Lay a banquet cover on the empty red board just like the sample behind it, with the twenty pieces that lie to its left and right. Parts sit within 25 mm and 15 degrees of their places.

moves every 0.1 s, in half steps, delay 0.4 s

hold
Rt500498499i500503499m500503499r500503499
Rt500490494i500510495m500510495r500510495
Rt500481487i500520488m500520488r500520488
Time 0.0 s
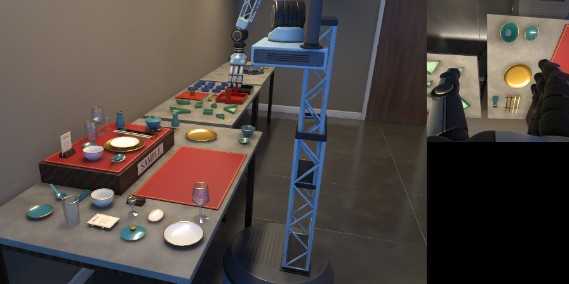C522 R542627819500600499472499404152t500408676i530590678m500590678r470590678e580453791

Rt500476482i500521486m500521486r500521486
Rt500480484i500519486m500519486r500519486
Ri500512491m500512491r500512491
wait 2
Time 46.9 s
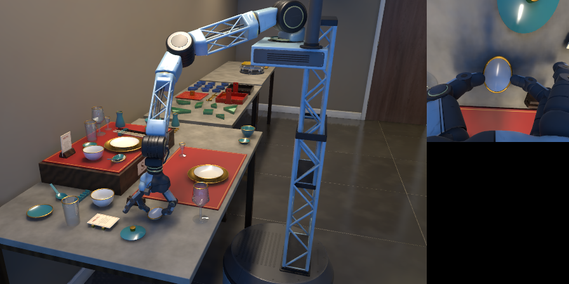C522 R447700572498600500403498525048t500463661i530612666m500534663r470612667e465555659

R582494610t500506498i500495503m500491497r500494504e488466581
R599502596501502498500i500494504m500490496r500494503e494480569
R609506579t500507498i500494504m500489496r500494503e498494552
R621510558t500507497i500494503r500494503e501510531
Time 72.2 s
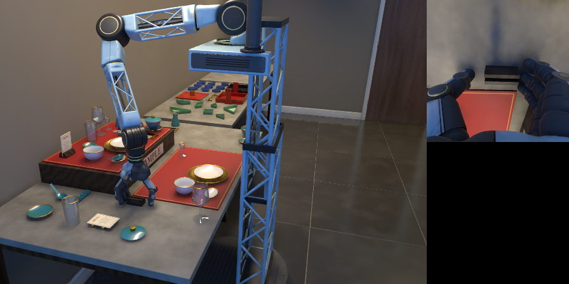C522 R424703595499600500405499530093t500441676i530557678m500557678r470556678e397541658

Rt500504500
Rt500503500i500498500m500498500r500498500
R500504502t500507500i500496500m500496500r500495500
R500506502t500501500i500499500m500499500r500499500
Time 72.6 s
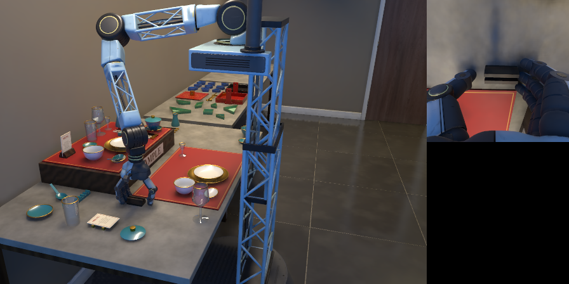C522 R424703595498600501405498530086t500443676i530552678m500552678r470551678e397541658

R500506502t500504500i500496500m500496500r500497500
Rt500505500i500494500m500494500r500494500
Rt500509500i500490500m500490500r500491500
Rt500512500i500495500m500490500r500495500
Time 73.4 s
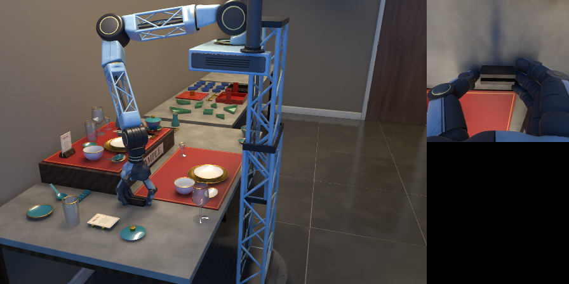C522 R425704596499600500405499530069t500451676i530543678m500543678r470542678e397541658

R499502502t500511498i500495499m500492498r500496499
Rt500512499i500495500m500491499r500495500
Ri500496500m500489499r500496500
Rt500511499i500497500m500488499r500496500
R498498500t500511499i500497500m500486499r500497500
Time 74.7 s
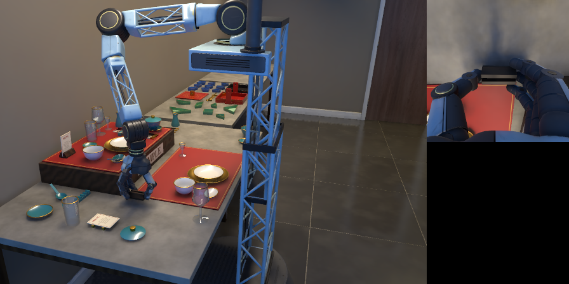C522 R425693599498600501410498544065t500457676i530532677m500545679r470531677e397534666

R526496557500580500500
R528502557500580500500
R526508555500578500500e559562609
R525518554500576500500
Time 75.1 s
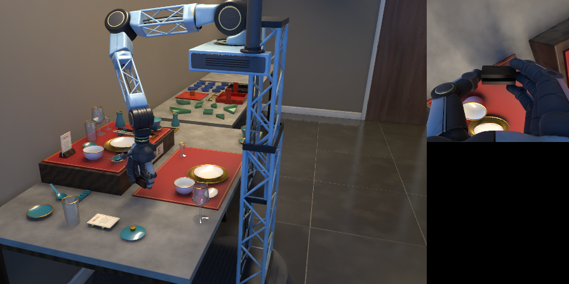C522 R431687610499600502447498585065t500457676i530531677m500545679r470531677e402540690

R524536550500570500500
R522552542500560500500
R513554528500540500500
R505548513500518502500
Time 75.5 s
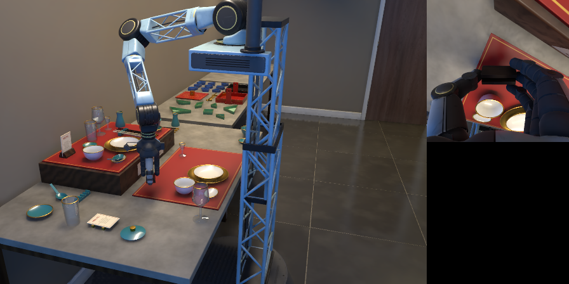C522 R436688621500600502501498600065t500457676i530531677m500545679r470531677e414552712

R503536503
R500524500e508520500
R500510500500500500500e507512502
hold
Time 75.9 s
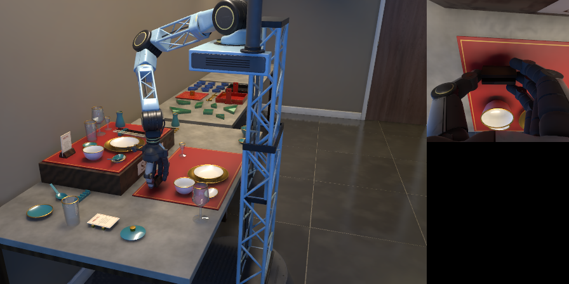C522 R439699628501600502531498595065t500457676i530531677m500545679r470531677e423564721

hold
hold
R500502500t500508499m500488499
Rt500503500m500496500
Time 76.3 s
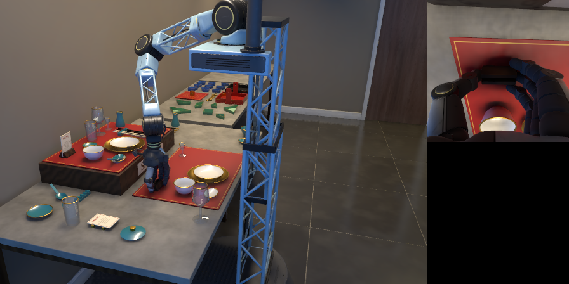C522 R439702628500600502531498595065t500457676i530531677m500545679r470531677e424567721

Rt500499500m500501500
Ri500501500r500501500
Rt500499500i500502500r500502500
R500500500t500498500m500501500
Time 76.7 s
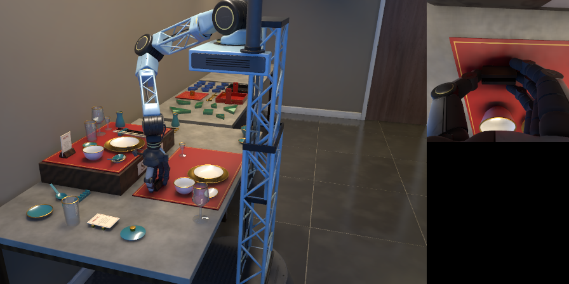C522 R439702628500600502531498595066t500456676i530531677m500546679r470531677e424567721

R500482500t500496500i500504500m500502500r500504500
R500458498t500492500i500509501m500506500r500509501
R492422494500502500500t500490500i500516501m500509500r500516501
R486396483t500489500i500518500m500510499r500518500e482434509
R465384467500504500500t500490500i500515500m500509499r500516500e474430494
R445388452500508500500t500494500m500505499e467430481
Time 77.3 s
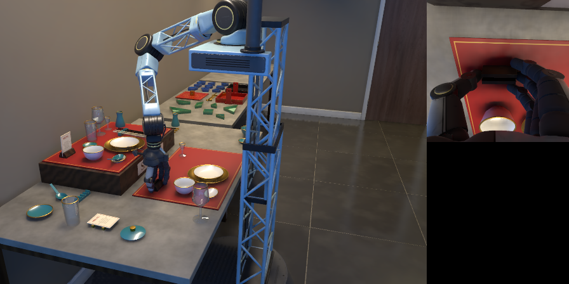C522 R439701628500600502531498595070t500455676i530534677m500548679r470533677e424566721

R421406439500512498500t500497500i500505500m500502500e462442462
R403426431500512498500m500499500e462458452
R386450429500514500500m500498500e462474443
R377466433500516500500m500497500e465486443
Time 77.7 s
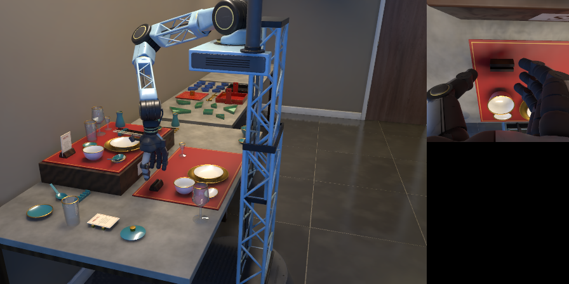C522 R434678623500600502533498594093t500443676i530553678m500559678r470553678e419551721

R369482443500516500500e470494444
R365494454500516500500m500498500e476500450
R363504469500516502500e480508453
R361510480499516502500e486518458
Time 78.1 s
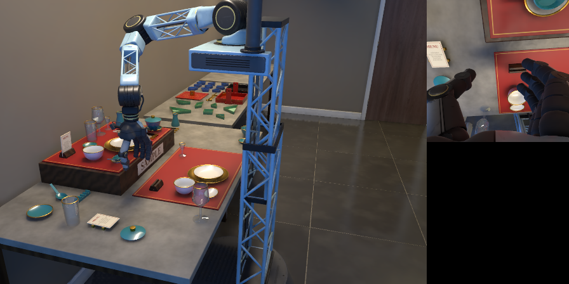C522 R413664609501600502543498590094t500441676i530556678m500559678r470556678e411544710

R358518493499516502500e489520464
R359526505499516502500e491526463
R364540516500516502500e492532459
R374556524500514502500e493542454
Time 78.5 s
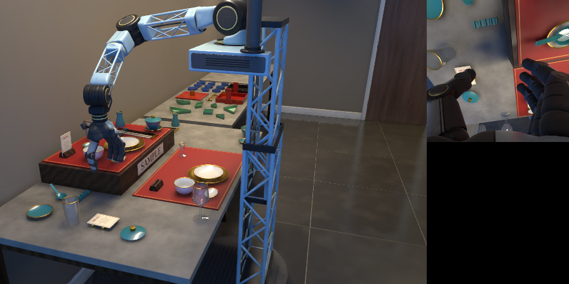C522 R385664600502600503553497585092t500441676i530556678m500557678r470556678e406545700

R393576526501512504500e499554453
R419590524501510504500
R455584517
R482564509
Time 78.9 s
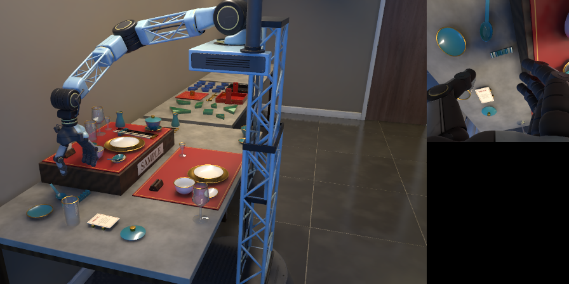C522 R360669601503600502561497579092t500441676i530556678m500557678r470556678e405550693

R495534503
hold
hold
hold
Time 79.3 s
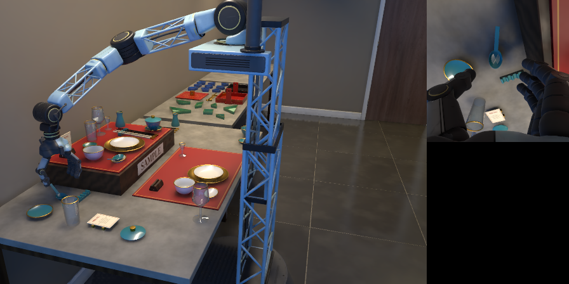C522 R342686605503600502567496575092t500441676i530556678m500557678r470556678e405563681

R499516502t500501500i500498500m500498500r500498500
R497532503498502500500t500505500i500495500m500495500r500495500
R497546503t500508500i500491500m500491500r500491500
R497550503t500511500i500489500m500489500r500489500
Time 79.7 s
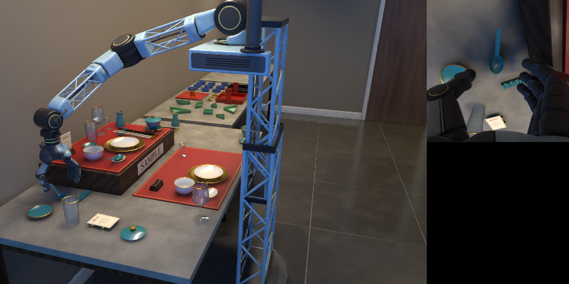C522 R342689605502600502566497575092t500441676i530556678m500557678r470556678e405564681

R498546500t500511500i500488500m500488500r500488500
R500536498t500511500i500495500m500495500r500495500
R500524500t500505500i500495500m500495500r500495500
R500516502500502502500t500505500i500496500m500496500r500496500e498500490
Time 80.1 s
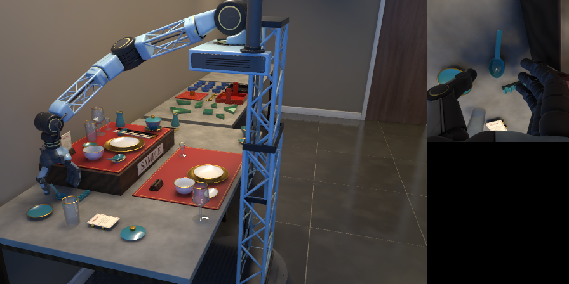C522 R341696605502600502567497574081t500446676i530550678m500551678r470550678e407569678

Rt500502500i500498500m500498500r500498500
R500502500i500499500m500499500r500499500
Rt500502500i500499500m500499500r500499500
Rt500505499i500498500m500497500r500497500
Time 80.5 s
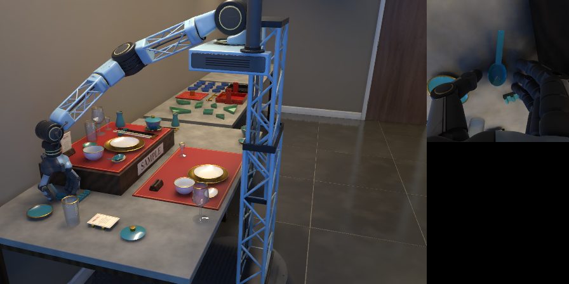C522 R341703605502600502567497574064t500456676i530543678m500543678r470543678e407572675

Rt500508498i500496499m500496499r500496499
R500502500t500501500i500499500m500499500r500499500
R500504500r500501500
Rt500496501
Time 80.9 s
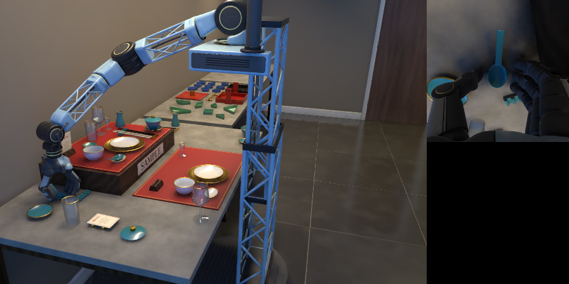C522 R341704605501600501568498574060t500457676i530540678m500540678r470540678e407571675

Ri500501500
Rt500495501
hold
Rt500499501i500498500m500498500r500499500
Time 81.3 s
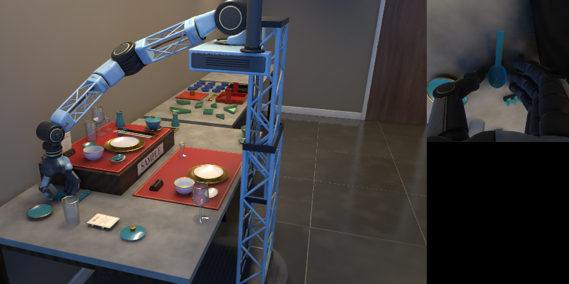C522 R341704605501600501568498574053t500462675i530538678m500538678r470538678e407572675

Rt500504501i500495500m500495500r500495500
R500502500t500508501i500491500m500491500r500492500
R500502500t500511500i500489500m500489500r500489500
Rt500512500i500488500m500489500r500488500
Rt500503499i500499500m500499500r500499500
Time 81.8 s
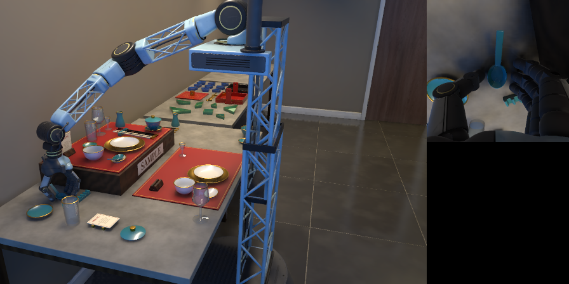C522 R341704605501600501568498574053t500461675i530538678m500538678r470538678e407572675

Rt500504499i500501500m500498499r500501500
hold
Rt500507499i500498500m500495499r500498500
hold
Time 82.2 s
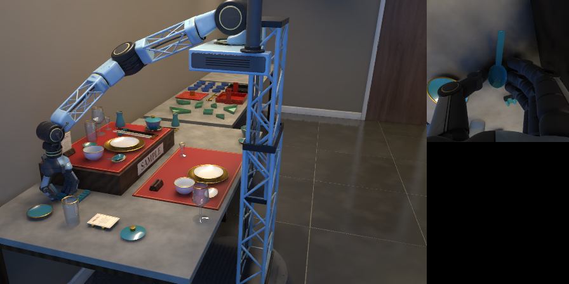C522 R341704605501600501568499574038t500468676i530526678m500529679r470526678e407571675

hold
hold
Rm500494499
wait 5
R502484501
R506462501502498500500
R517432496502492500500
R538414489500486498500t500503500
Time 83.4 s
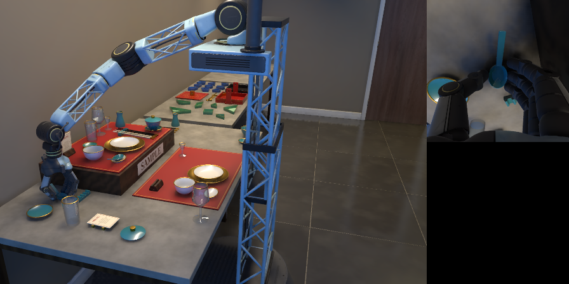C522 R341704605501600501568498574037t500469676i530526678m500530678r470526678e407571675

R567410480500476498500
R594422473500466498500t500503499
R616442470501458498500t500504499e497450538
R626458469501454498500t500506498i500499499m500493498r500499499e499460529
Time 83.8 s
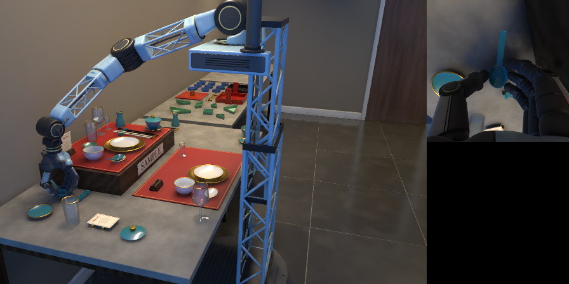C522 R342697605501600502566498575037t500470676i530526678m500530679r470526678e406566679

R633472472500452498500e499468521
R634480476500452498500r500499500e499474515
R635488482501452498500m500492498e500484508
R636492484501450498500e498488499
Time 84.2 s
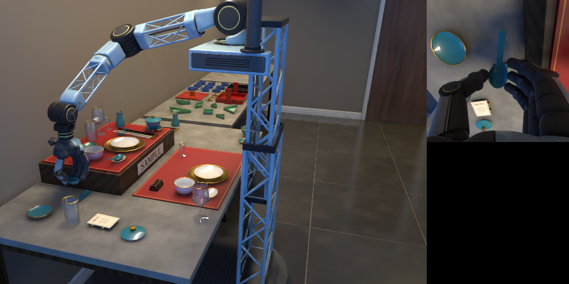C522 R363679599500600503544498590037t500469676i530526678m500530679r470526678e404551690

R637496487501450498500e494486493
R638500491500450498500e495492487
R637500498500450498500e494492483
R636500502501450498500e493498479
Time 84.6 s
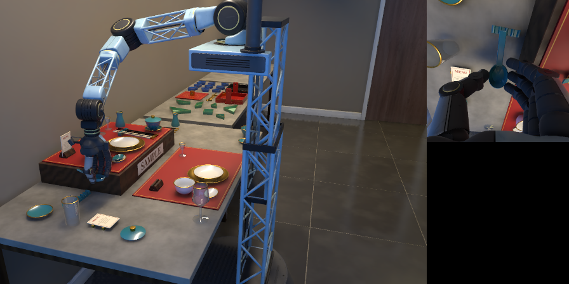C522 R391675595499600503511497599037t500470676i530525677m500530679r470526678e404546692

R635502506501450498500e493506473
R636502510501450498500e491504471
R636502516501452498500e492508465
R634502519501452498500e492516459
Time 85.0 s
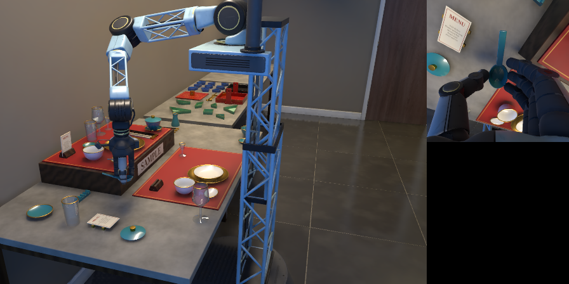C522 R416675594498600502479497598037t500470676i530525677m500530679r470526678e403545690

R633506523500452498500e495526456
R632510528500450498500e497534447
R631516532501452498500e500546440
R630522536502454500500e504560433
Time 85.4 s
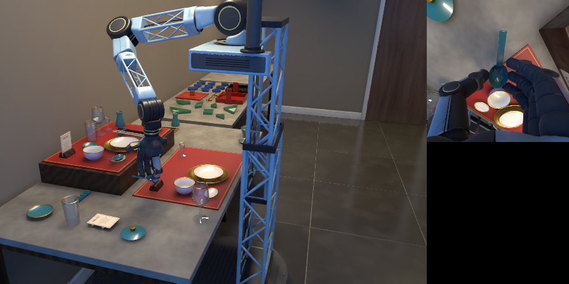C522 R448675597498600502442497582037t500470676i530525677m500530679r470526678e401547681

R624532538502454500500e510570430
R619544539501456498500
R597560536501464498500
R575570529500472500500
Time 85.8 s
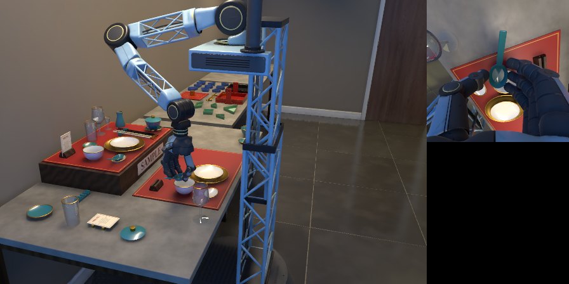C522 R472677602497600501420497560037t500470676i530525677m500530679r470526678e401553673

R544566518500484500500e518548448
R520554507e508518440
R504538501e501498444
R500524500e498494459
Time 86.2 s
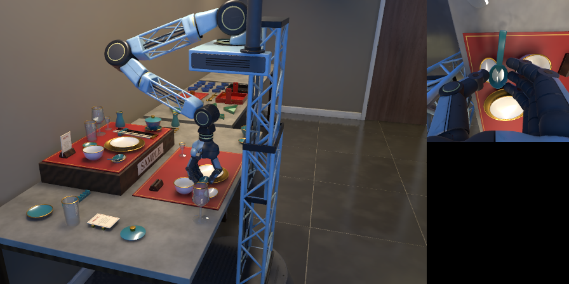C522 R497688611497600501405497530037t500470676i530525677m500530679r470526678e406573656

R498510500500500500500
Rt500503500i500500501m500494499
Rt500504499
R500502500500500498500m500493499
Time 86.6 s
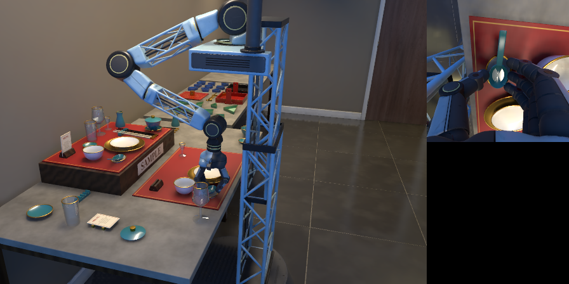C522 R502699613497600501403497526037t500470676i530525677m500530679r470526678e407575645

Rt500506499i500499500
hold
hold
R500504500t500503499m500495499
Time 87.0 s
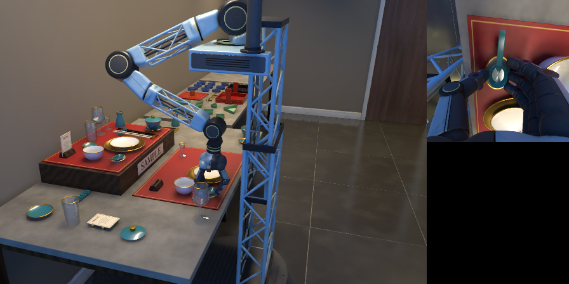C522 R501699613497600501403496526037t500470676i530525678m500530678r470525678e407575644

Rt500501500m500499500
Rt500499500i500501500m500501500
R502504500t500499500r500501500
Rt500499500i500502500m500501500r500502500
R500502500t500498500i500502500m500501500
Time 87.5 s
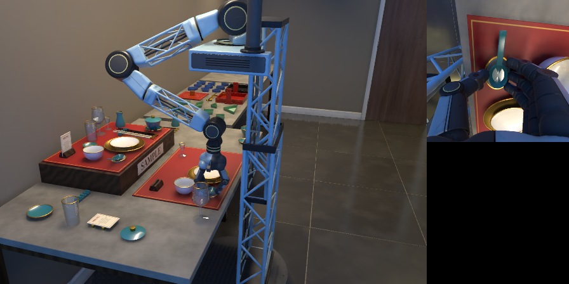C522 R501699613497600501403497526038t500470676i530525678m500531679r470525678e407575644

R500494500t500495500i500505500m500504500r500505501
R500484500t500491499i500509500m500507499r500511501
R500476500i500509500m500506499r500511501
R500476500t500496499m500502499r500507500
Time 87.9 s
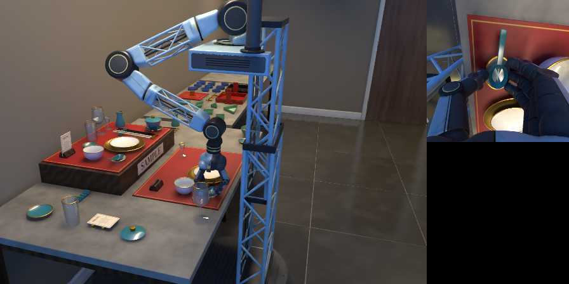C522 R501699613497600501403497526040t500469676i530526678m500532679r470526677e407575644

R500486500t500499500m500499500r500502500
hold
Ri500501500
hold
